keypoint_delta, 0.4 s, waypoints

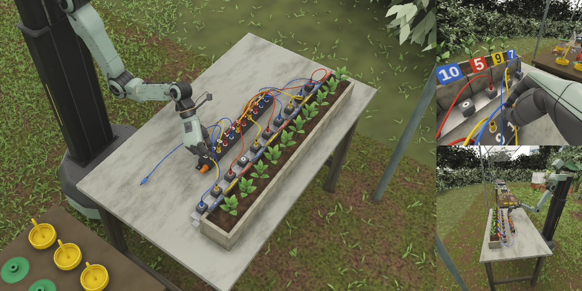R -27 1396 1111, 50 86 -9, -17 0 -99, 0, tips 21 46 148, 23 66 150, 8 53 79, -13 49 71. Base. Camera 2270, 0 77 63, 100 0 0

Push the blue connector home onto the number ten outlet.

R500513500498501502498502502t500511497i501488496m500501497r499503497 B500500500
